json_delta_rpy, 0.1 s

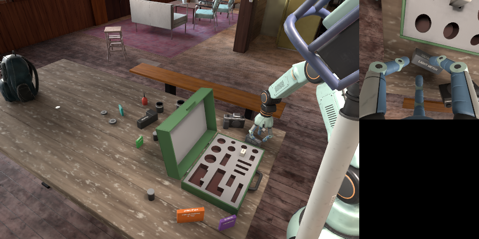R 485 -38 86, 1 0 -100, 91 41 1, 47, tips 0 -31 146, 27 16 146, -27 16 146. Base. Camera -299 671 921, 76 -25 -60, -30 -95 1

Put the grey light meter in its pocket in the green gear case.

{}
